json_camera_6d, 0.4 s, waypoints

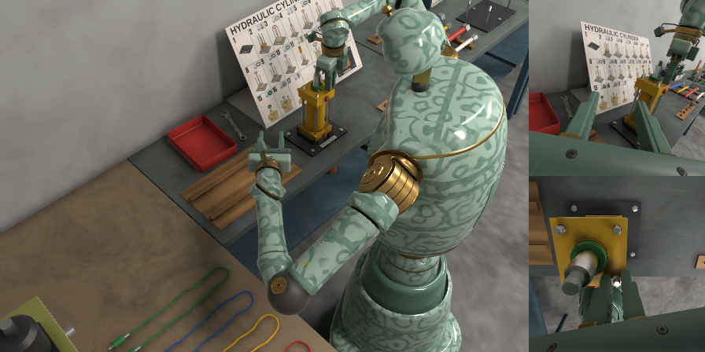R 204 -283 1702, 3 68 73, 55 -62 55, 12. L 19 -110 1516, 5 -71 70, 100 1 -6, 44. Base. Camera 1271, -4 -68 -73
{"right": {"position": [0.204, -0.283, 1.702], "rotation": [-0.831, -0.388, 0.398, 0.555, -0.621, 0.554], "gripper": 0.012}, "left": {"position": [0.019, -0.110, 1.516], "rotation": [-0.032, -0.704, -0.710, 0.998, 0.014, -0.059], "gripper": 0.044}, "base": [0.000, 0.000, 0.000]}

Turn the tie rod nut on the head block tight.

{"right": {"position": [0.203, -0.283, 1.703], "rotation": [-0.455, -0.642, 0.617, 0.890, -0.354, 0.288], "gripper": 0.000}, "left": {"position": [0.019, -0.110, 1.516], "rotation": [-0.032, -0.704, -0.710, 0.998, 0.014, -0.060], "gripper": 0.044}, "base": [0.000, 0.000, 0.000]}
